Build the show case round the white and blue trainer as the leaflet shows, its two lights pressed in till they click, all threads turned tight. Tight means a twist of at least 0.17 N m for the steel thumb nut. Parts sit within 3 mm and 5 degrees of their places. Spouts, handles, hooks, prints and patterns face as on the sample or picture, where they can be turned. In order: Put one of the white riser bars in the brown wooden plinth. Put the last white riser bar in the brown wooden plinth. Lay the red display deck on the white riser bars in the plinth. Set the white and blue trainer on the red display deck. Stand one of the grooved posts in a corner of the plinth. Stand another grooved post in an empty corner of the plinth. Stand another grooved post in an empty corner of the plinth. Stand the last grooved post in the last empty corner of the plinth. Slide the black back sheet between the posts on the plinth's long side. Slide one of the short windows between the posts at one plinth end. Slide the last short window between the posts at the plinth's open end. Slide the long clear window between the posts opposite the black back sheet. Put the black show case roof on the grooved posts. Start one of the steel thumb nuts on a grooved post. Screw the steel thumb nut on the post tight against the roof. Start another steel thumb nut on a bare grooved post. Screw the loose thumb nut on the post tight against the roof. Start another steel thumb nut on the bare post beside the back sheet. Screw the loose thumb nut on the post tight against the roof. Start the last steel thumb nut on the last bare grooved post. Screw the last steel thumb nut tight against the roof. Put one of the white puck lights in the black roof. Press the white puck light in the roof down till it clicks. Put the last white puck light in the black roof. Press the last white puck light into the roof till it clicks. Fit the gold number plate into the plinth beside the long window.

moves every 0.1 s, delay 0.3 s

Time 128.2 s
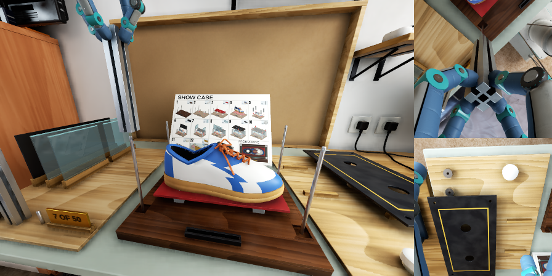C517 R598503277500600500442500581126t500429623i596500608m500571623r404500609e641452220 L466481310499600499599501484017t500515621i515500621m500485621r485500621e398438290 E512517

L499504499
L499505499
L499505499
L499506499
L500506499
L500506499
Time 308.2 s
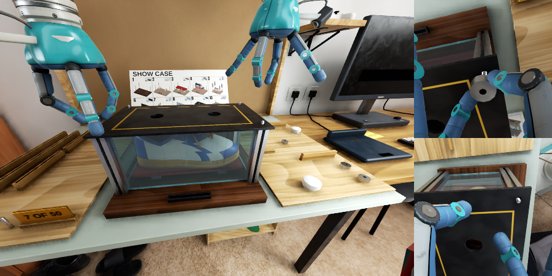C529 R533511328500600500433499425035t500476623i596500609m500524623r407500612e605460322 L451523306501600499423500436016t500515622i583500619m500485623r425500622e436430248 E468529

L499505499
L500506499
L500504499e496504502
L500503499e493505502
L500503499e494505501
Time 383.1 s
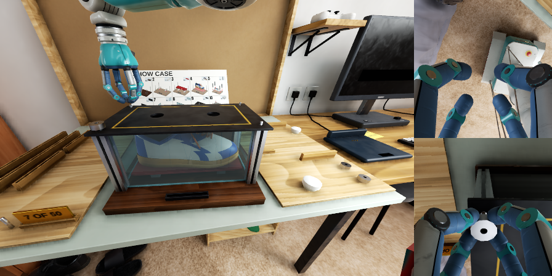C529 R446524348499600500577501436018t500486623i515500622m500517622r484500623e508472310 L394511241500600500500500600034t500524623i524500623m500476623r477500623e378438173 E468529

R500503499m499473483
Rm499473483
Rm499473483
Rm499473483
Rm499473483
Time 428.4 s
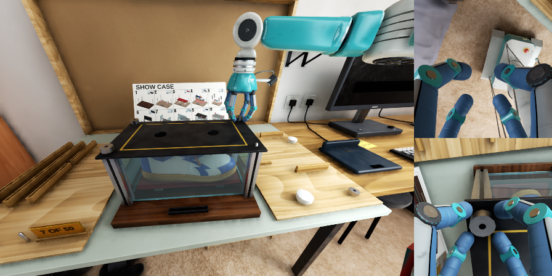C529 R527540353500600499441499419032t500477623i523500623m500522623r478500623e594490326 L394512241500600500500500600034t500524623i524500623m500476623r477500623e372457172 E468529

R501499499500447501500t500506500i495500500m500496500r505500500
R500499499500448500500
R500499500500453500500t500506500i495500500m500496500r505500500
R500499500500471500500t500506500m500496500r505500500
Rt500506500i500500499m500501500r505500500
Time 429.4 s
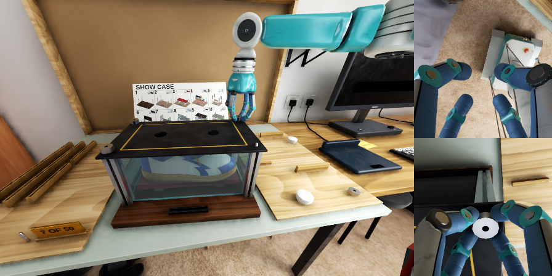C529 R527540353500600499573499432022t500485624i520500623m500520623r484500624e594487327 L394512241500600500500500600034t500524623i524500623m500476623r477500623e372457172 E468529

R501498499500499500500e502495500
R501498500500520500500r519500489
R501498499500539500500
R501498499500551500500
R501498499500554500500
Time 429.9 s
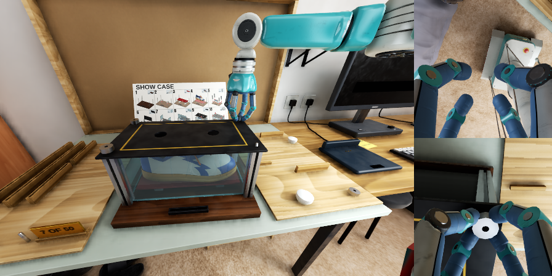C529 R527540353500600499580499440018t500486623i517500623m500518623r486500623e594486327 L394512241500600500500500600034t500524623i524500623m500476623r477500623e372457172 E468529

R501498498500555500500t500516491i478499488m500478488r521500487
R500498498500555500500t500518489i475499485m500476486r524500484
R500498498499555500500t500520487i473499483m500473484r526499482
R500498497499555500500i473499483r526499482
R499498497500555499500i473499483
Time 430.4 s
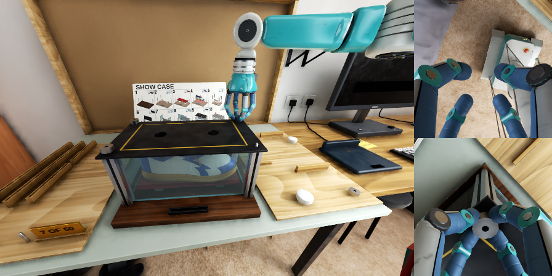C529 R527540353499600499503499400018t500486623i517500623m500517623r486500623e594488327 L394512241500600500500500600034t500524623i524500623m500476623r477500623e372457172 E468529

R499498497500554500500i473499483r526499483
R499498497500555500500
R498498497499555500500
R498498497499555500500e499502500
R498498498500555501500i473499483m499474484r526499483
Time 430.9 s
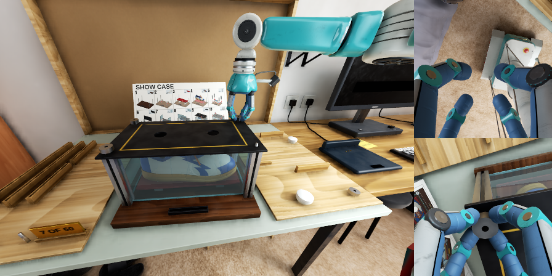C529 R527540353500600500421500438017t500486623i517500623m500517622r486500622e594490326 L394512241500600500500500600034t500524623i524500623m500476623r477500623e372457172 E468529

R497498498500554500500i473499483m499474484r526499482
R497498498500555500500i473498483m499474484r526499483
R497498498500555500500i474498483m499474484r526498482
R497498499500555500500i474498483m499474484r526498482
R497498499500555501500i474498483m499474484r526498482
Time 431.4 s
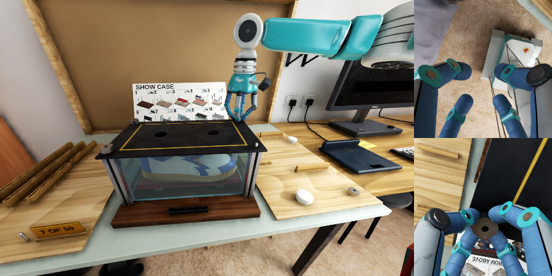C529 R528540353500600499411501546017t500486623i516500622m500517622r486500622e593492326 L394511241500600500500500600034t500524623i524500623m500476623r477500623e372457172 E468529

R497498500501554501500i474498483m499474484r526498482
R498498500500555500500i474498483m499474484r526498482
R498498500500555500500i474498483m499474484r526498482e499504499
R498498500500555500500i474498484m499474484r526498483
R499498501500555500500i474498484m499474484r526498483
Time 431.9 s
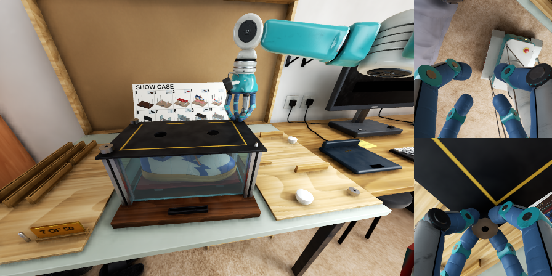C529 R527540353500600499495501600017t500486623i516500622m500517622r486500622e593496325 L394511241500600500500500600034t500524623i524500623m500476623r477500623e372457172 E468529

R499498501500556500500i474498483m499474483r526498482
R500498501500555499500i474497483m499474484r526498482
R500498500500552499500t500514492i481498489m499481490r519498489
R501498500501542500500t500504498i494499498m500494498r506499498
R501498500501530500500t500499500i501500500m500501500r499500500
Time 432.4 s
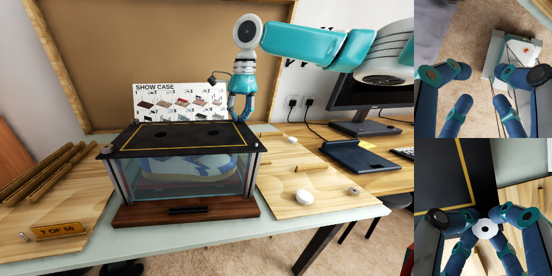C529 R527541353500600499584501554017t500487623i516500622m500517622r486500622e592499325 L394512241500600500500500600034t500524623i524500623m500476623r477500623e372457172 E468529

R501498500500516500500t500498500i502500500m500502500r498500500
Rt500497499i503500499m500503499r497500499
Rt500496499i504500499m500504499r496500499
Rt500494500i505500500m500505500r495500500
Ri502500501m500502501
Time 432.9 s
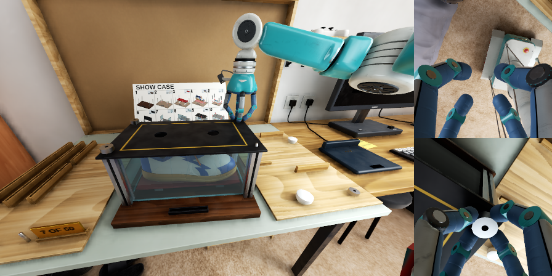C529 R527540353500600499599500489022t500484624i519500623m500519623r483500623e591503324 L394512241500600500500500600034t500524623i524500623m500476623r477500623e372457172 E468529

R500499499500495500500
R500500499500488500500
R500500500500482500500
R500500500500477500500
R500499499500468500500e503492502
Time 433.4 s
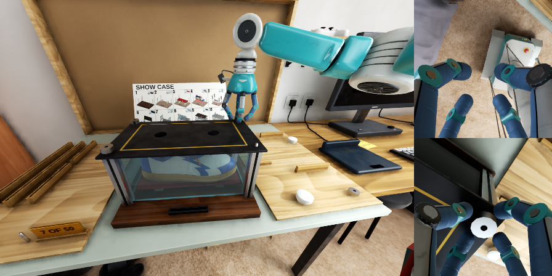C529 R527540353500600499600500492033t500477623i523500623m500523623r478500623e591503324 L394512241500600500500500600034t500524623i524500623m500476623r477500623e372457172 E468529

R500498499500457501500
R501498499500450501500
R501499499500448500500
R500499500500448500500
R500498500500448501500
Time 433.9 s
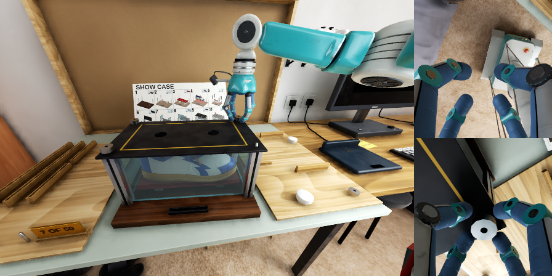C529 R527541353500600499589501545032t500477623i522500623m500523623r478500623e592499325 L394512241500600500500500600034t500524623i524500623m500476623r477500623e372457172 E468529

R500498499500447501500
R500499499500447501500
R500499500501447500500
R501498500501448500500
R501498499500447500500
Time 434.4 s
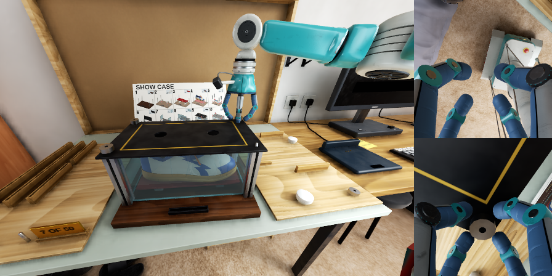C529 R527541353500600499511501599032t500477623i522500623m500523623r478500623e593496325 L394512241500600500500500600034t500524623i524500623m500476623r477500623e372457172 E468529

R500499499500447501500
R500499499500448501500
R500498499500447500500
R500498500500447500500
R501499500500447500500
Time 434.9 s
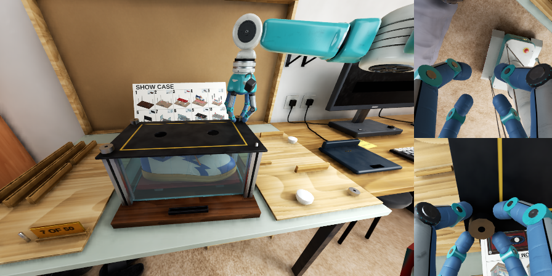C529 R527541353500600499422500563032t500477623i522500623m500523623r478500623e593493326 L394512241500600500500500600034t500524623i524500623m500476623r477500623e372457172 E468529

R501499500500448500500
R500498499500448501500
R500498499500448501500
R500499499501447500500
R500499500501447500500
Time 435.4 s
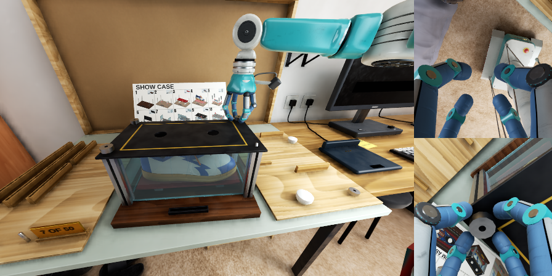C529 R527541353500600499405500468032t500477623i522500623m500523623r478500623e593491326 L394512241500600500500500600034t500524623i524500623m500476623r477500623e372457172 E468529

R500499500500447500500
R501498499500448500500
R501498499500448501500
R500499499500447501500t500505500i495500500m500495500r504500500
R500499499500447500500
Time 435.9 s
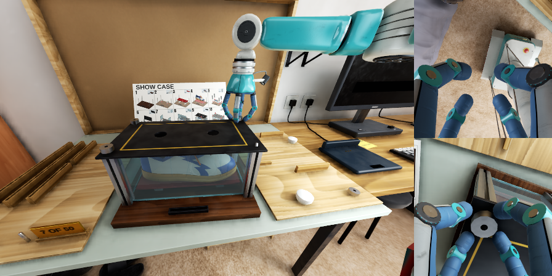C529 R527541353500600499475499403032t500477623i522500623m500523623r478500623e593489327 L394512241500600500500500600034t500524623i524500623m500476623r477500623e372457172 E468529

R500499500501459500500t500505500i495500500m500495500r505500500
R500498500500481501500t500505500i500500499m500494500r505500500
R500498499500495500500t500505500m500499500r505500500
Rt500505500i501500500r505500500
Rt500501499i499500500m500497499r501500500
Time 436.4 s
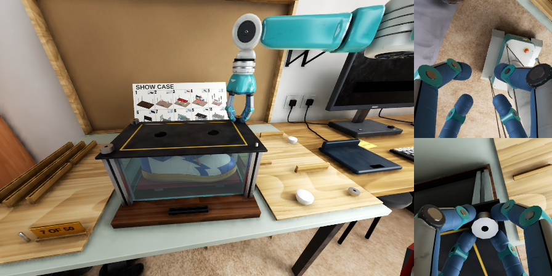C529 R527541353500600499563499422024t500482623i519500624m500519624r482500623e594487327 L394512241500600500500500600034t500524623i524500623m500476623r477500623e372457172 E468529

R501499500500495500500t500509495i488500495m500484493r511500494
R501499500500484501500t500514491i479500489m500475486r519500488
Rt500515492r520500488
R501498500500507500500t500515492i480500490m500475486r520500488
R501498500500528499500t500516491i479500489m500474485r521500487
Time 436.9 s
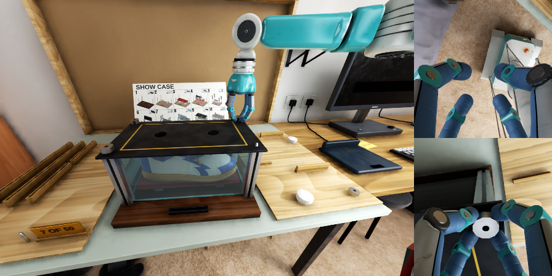C529 R527541353500600499569499427019t500485623i519500623m500518624r485500623e594487327 L394512241500600500500500600034t500524623i524500623m500476623r477500623e372457172 E468529

R500498500500544500500e500499500
R500498499500552500500m500475485
R501498499500554500500
R500498499500553500500t500514492i482500490m500478487r518500489
R500498498500553499500t500515492i481500490m500476486r520500488
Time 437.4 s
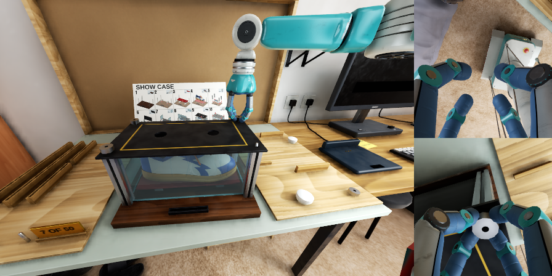C529 R527541353500600499546499411018t500486623i517500622m500517623r486500622e594487327 L393512241500600500500500600034t500524623i524500623m500476623r477500623e372457172 E468529

R500498498500554500500t500516491i480500489m500475485r521500487
R500498498500554500500t500518490i477500487m500473483r523500485
R500498497499554500500t500520488i475500485m500471481r526500483
R499498497499555500500
R499498497500554500500e499502500
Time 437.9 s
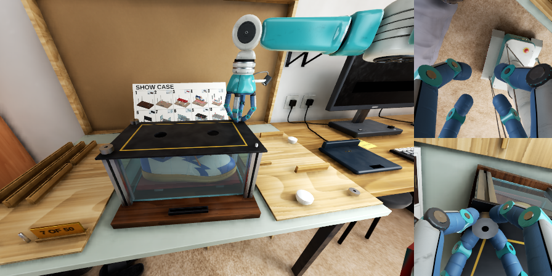C529 R527541353500600500448500414018t500486623i517500622m500516623r486500622e594489326 L394512241500600500500500600034t500524623i524500623m500476623r477500623e372457172 E468529

R499498497500554500500
R498498497500554500500
R498498497500554500500
R498498498500553501500
R498498498500554501500
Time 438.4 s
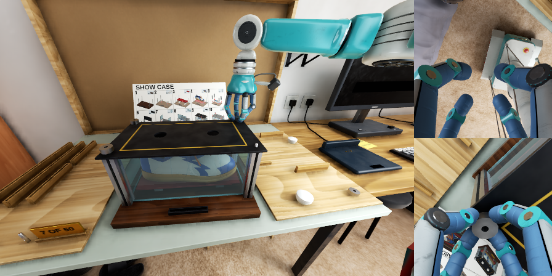C529 R527541353500600500400500499017t500486623i517500622m500516623r486500622e594491326 L394512241500600500500500600034t500524623i524500623m500476623r477500623e372457172 E468529

R497498498500554500500
R497498499499554500500e498503500
R497498499500555501500
R498498499500555500500
R498498500500553500500
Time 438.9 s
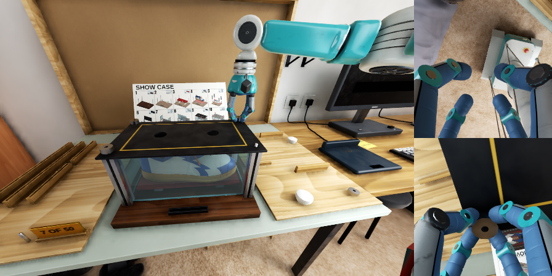C529 R527541353501600500447501585017t500486623i517500622m500516623r486500622e593494326 L394512241500600500500500600034t500524623i524500623m500476623r477500623e372457172 E468529

R498498500500554500500
R498498500501554500500
R499498500500554500500
R499498500500554500500
R499498501500553500500e498505499
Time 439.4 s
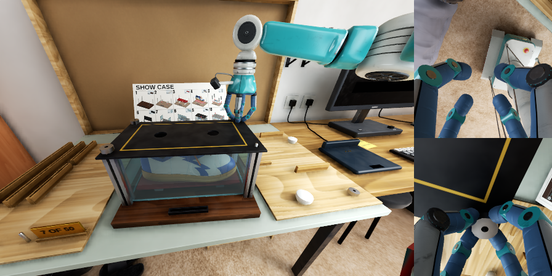C529 R527541353500600499536501593017t500486623i517500622m500516623r486500622e593497325 L394512241500600500500500600034t500524623i524500623m500476623r477500623e372457172 E468529

R500498500501548500500t500510494i487500493m499484492r514500492
R500498500501538500500t500499500i499500500m500499500r501500500
R501498500500523500500t500499500i501500500m500501500r499500500
R501498500500510500500t500498500i502500500m500502500r498500500
Rt500497499i503500499m500503499r497500499
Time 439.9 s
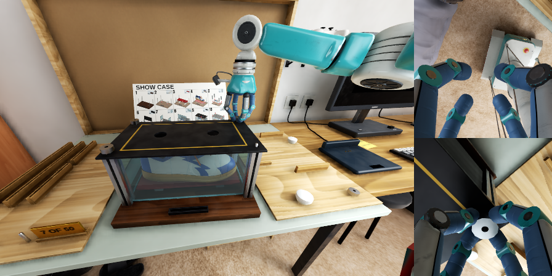C529 R527541353500600499599501511018t500486623i517500622m500517623r486500622e592501324 L394512241500600500500500600034t500524623i524500623m500476623r477500623e372457172 E468529

Rt500494500i506500500m500505500r494500500
Ri504500501m500504500r494500500
Ri501500501m500502500
R500499499500491500500r498500500
R500499500500480500500i499500500
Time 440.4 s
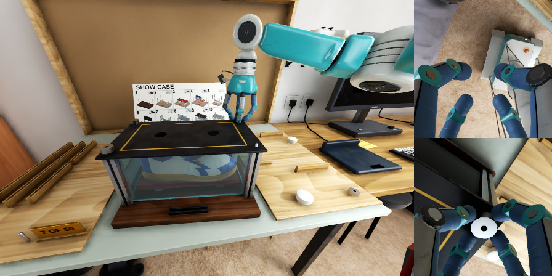C529 R527541353499600499599500490027t500481623i521500622m500521623r482500623e591502324 L394512241500600500500500600034t500524623i524500623m500476623r477500623e372457172 E468529

R500499500500466500500
R500498499500455500500
R501498499500450500500
R501499500500448501500
R500499499500447501500
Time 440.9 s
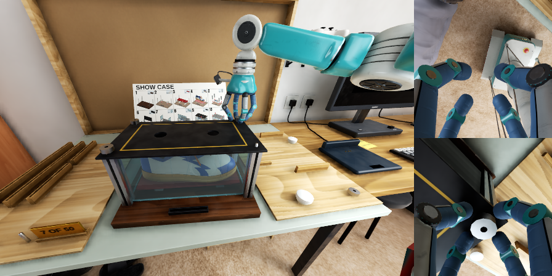C529 R527541353500600499598500520032t500477623i522500623m500522623r477500623e591501324 L394512241500600500500500600034t500524623i524500623m500476623r477500623e372457172 E468529

R500498499500448501500
R500498500500448500500
R500499500500448500500
R500499499500448501500
R500498499500448501500
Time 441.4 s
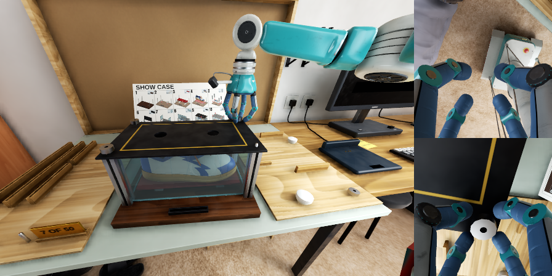C529 R527541353500600499539501592032t500477623i522500623m500522623r477500623e593497325 L394512241500600500500500600034t500524623i524500623m500476623r477500623e372457172 E468529

R501498500501448500500
R501499500501448500500
R500499499500448501500
R500499499500448500500
R500498499500448500500
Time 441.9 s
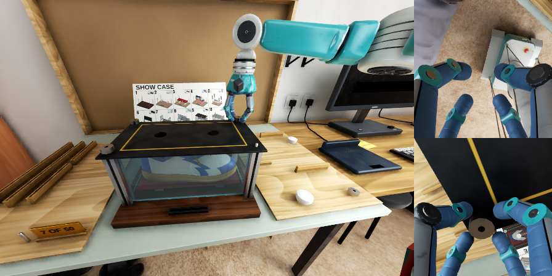C529 R527541353500600499445501583032t500477623i522500623m500522623r477500623e593494326 L394512241500600500500500600034t500524623i524500623m500476623r477500623e372457172 E468529

R500498500500448500500
R501499500500447500500
R501499499500448501500
R500498499500448501500
R500498499501447500500
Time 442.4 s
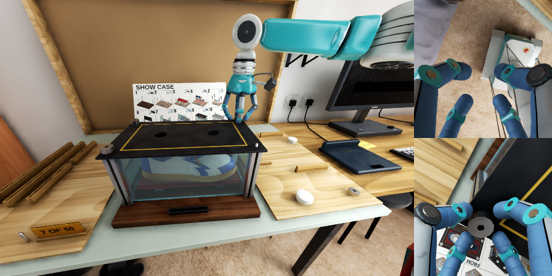C529 R527541353500600499400500499032t500477623i522500623m500522623r477500623e593492326 L394512241500600500500500600034t500524623i524500623m500476623r477500623e372457172 E468529

R500499500501448500500
R500499500500448500500t500503500i497500500m500497500r502500500
R501498499500448500500t500506500i495500500m500494500r505500500
R501498499500449500500i495500500
R500499499500457500500t500506500i495500500m500494500r505500500
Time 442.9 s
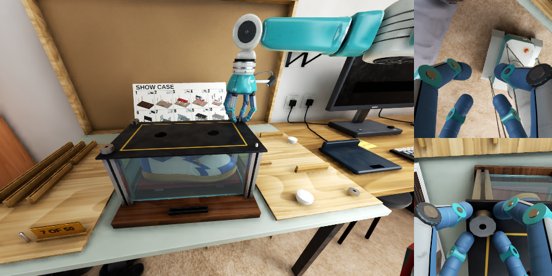C529 R527541353500600499446499416032t500477623i522500623m500522623r477500623e594490326 L394512241500600500500500600034t500524623i524500623m500476623r477500623e372457172 E468529

R500499500500468501500t500502500i497500500m500494500r505500500
R500499500500490501500t500500499i500500499m500499499r505500500
R500499499500513500500i500500499r505500500
R500499499500532500500t500508497i490500496m500489495r508500496
R500499500500546500500t500515494i480500491m500479490r516500491e500500500
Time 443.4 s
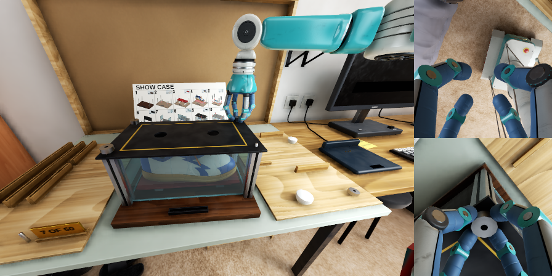C529 R527541353500600499526499404021t500483624i519500624m500517624r483500623e594488327 L394512241500600500500500600034t500524623i524500623m500476623r477500623e372457172 E468529

R500499500500552500500t500517492i476500488m500477488r519500488
R500499499500552500500
R500499499500551500500i478500488
R500499499499552500500t500518490i476500486m500476486r521500487
R500499498499553500500t500519488i473500483m500473483r523500484
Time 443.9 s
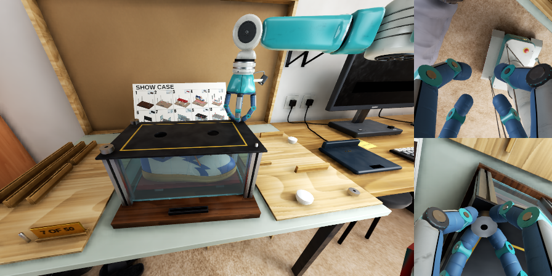C529 R527541353499600499465499406018t500484623i517500623m500515623r486500623e594489327 L394512241500600500500500600034t500524623i524500623m500476623r477500623e372457172 E468529

R500499498500552499500t500521487i471500481m500471481r526500482
R500498498500552499500
R499498498500552500500
R499498498500552500500e500501500
R499498498500552500500
